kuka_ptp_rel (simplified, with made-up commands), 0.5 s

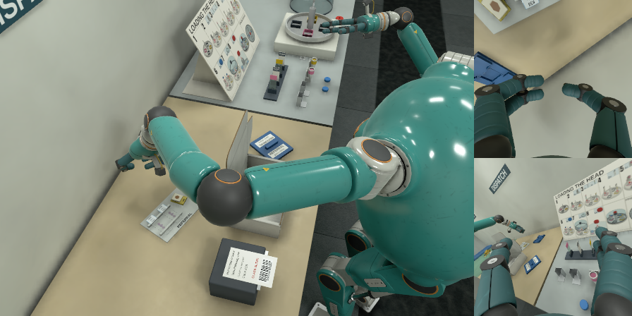R joints 20 45 39 121 -70 63 -102, 465 -308 238, 63 77 -7, 68 -59 -43, 126, tips 0 -75 146, 12 74 147, -12 74 147. L joints 123 97 -106 100 84 -55 -76, 586 452 125, 46 11 -88, 27 93 26, 25, tips 0 22 129, 12 -20 130, -12 -20 130. Torso joints 402. Base. Camera -61 797 925, 43 -50 -75, -76 -65 0

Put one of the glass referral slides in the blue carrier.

R: PTP_REL {A1 0.03, A2 0.04, A3 0.04, A4 0.02, A5 0.01, A6 -0.01, A7 0.05}
L: PTP_REL {A1 8.06, A2 1.43, A3 -13.00, A4 -7.07, A5 16.72, A6 -10.44, A7 0.09}
